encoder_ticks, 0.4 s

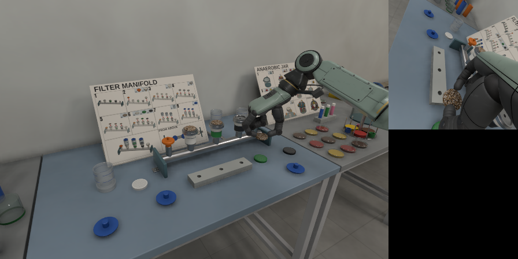R joints 22 -2 110 31 -88 -54, 503 -45 124, 0 0 -100, 80 59 0, 20, tips 23 28 129, 23 82 131, 8 53 77, -13 50 69. Torso joints 773. Camera 293 628 473, 53 -73 -43, -81 -58 0
2297,2029,3305,2401,1052,1438,20,23,28,129,23,82,131,8,53,77,-13,50,69,773

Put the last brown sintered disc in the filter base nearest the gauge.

2325,2157,3215,2398,1023,1465,5,23,39,125,25,70,126,8,53,77,-13,52,68,773
